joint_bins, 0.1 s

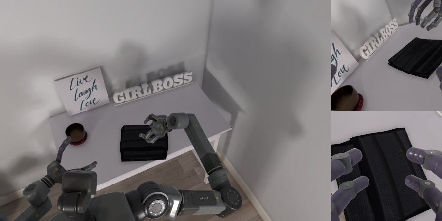R joints -34 55 39 111 -87 65 -148, 553 -408 167, 57 42 -71, 72 -67 18, 61, tips 22 -43 176, 22 37 175, -22 37 175, -22 -37 175. L joints 15 63 -52 134 -17 1 132, 513 -43 248, 47 -88 -7, -82 -41 -39, 151, tips 22 88 176, 22 -88 176, -22 -88 176, -22 88 176. Torso joints 580. Camera -354 -99 1468, 58 -27 -77, -44 -90 -1

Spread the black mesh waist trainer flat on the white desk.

134 140 113 121 132 128 123 119 128 128 128 128 128 128 128 128 128 128 128 128 128 128 128 128 128 128 128 255 128 128 128 128 128 128 128 128 128 128 128 128 128
